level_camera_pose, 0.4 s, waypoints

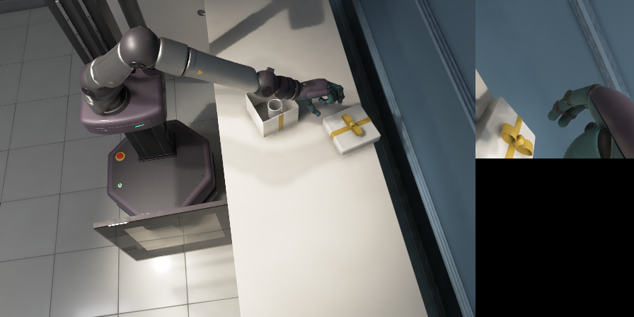R 183 1076 720, 49 84 -24, 84 -37 40, 59, tips 15 9 124, 24 83 125, 6 84 125, -10 40 66, -22 39 59. Camera 1706, -8 89 45, 100 9 0
R546769430549584476584463540059t500500500i500500500m500500500r500500500l500500500

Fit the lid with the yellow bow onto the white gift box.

R567778429532580450590492543060
